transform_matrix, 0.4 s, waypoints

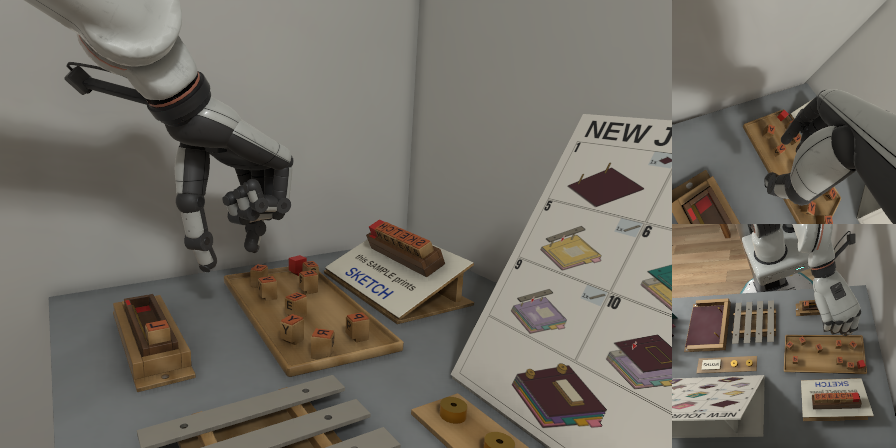R 605 72 89, 2 0 -100, 99 14 1, 34, tips 21 28 176, 21 105 178, 9 62 105, -14 57 94, -30 56 83. Base. Camera 223 -442 295, 72 64 -27, 66 -75 2
matrix: -0.140 0.990 0.015 0.605 0.990 0.140 -0.004 0.072 -0.006 0.015 -1.000 0.089; gripper: 0.034; thumb: 0.021 0.028 0.176; index: 0.021 0.105 0.178; middle: 0.009 0.062 0.105; ring: -0.014 0.057 0.094; little: -0.030 0.056 0.083
base: 0.000 0.000 0.000

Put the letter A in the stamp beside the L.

matrix: -0.381 0.924 0.032 0.673 0.924 0.381 0.017 0.099 0.004 0.037 -0.999 0.086; thumb: 0.022 0.028 0.176; little: -0.030 0.056 0.085
